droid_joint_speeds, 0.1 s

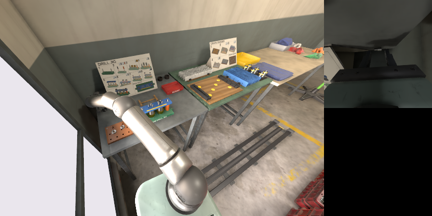R joints -22 65 18 54 -95 37 -83, 837 331 24, 87 -5 -49, 6 100 0, 40. Torso joints 407. Base. Head -22 46. Camera 7 120 600, 64 -26 -72, -37 -93 0

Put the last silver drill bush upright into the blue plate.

[-0.20, 0.32, 0.02, -0.66, 0.28, 0.52, -0.23, 0.64, 0.000, 0.000, 0.000, 0.00, 0.00, 0.00]
